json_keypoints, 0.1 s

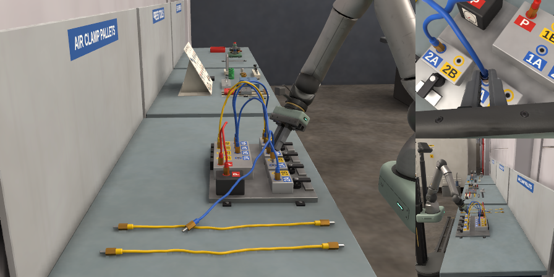R 431 -137 111, 47 40 -79, 64 -77 0, 10. Base. Camera 587 1189 552, 3 -95 -30, -100 -3 -2
{"arm": {"points": [374.1, -184.6, 205.0, 421.0, -125.6, 110.5, 440.2, -148.4, 110.5]}, "base": [0.0, 0.0, 0.000]}

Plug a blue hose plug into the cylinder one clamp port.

{"arm": {"points": [371.0, -187.4, 196.8, 423.2, -130.6, 104.3, 436.2, -146.1, 104.3]}, "base": [0.0, -0.1, 0.000]}
